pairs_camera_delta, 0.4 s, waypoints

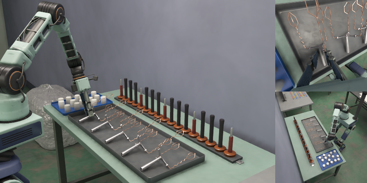R -252 112 1730, 27 96 7, 46 -6 -88, 28. Base. Camera 696, -2 -95 -32

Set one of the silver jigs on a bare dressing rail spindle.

position x=+2 y=+6 z=+0 rotation rx=+0.1 ry=+0.0 rz=-0.1 | base forward=+0 left=+0 turn_left=+0.0
